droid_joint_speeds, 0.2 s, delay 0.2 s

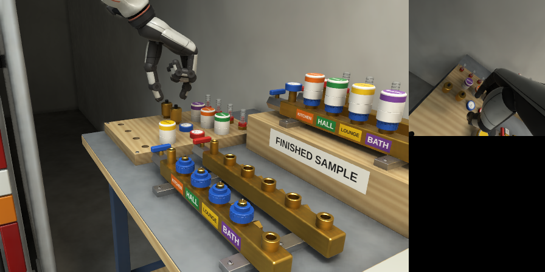R joints -9 10 97 -33 47 20, 691 66 988, -2 -1 -100, 98 -22 -1, 27, tips 21 33 176, 22 100 178, 9 62 105, -14 57 94, -31 55 84. Torso joints 403. Base. Camera 153 -672 1202, 62 70 -34, 75 -66 2

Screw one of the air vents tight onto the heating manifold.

[-0.13, 0.32, -0.36, 0.30, -0.08, -0.45, 0.81, 0.000, 0.000, 0.000, 0.000, 0.000, 0.000, 0.000, 0.000, 0.000, 0.000, 0.000, 0.000, 0.000, 0.000, 0.000, 0.000, 0.000, 0.000, 0.00]
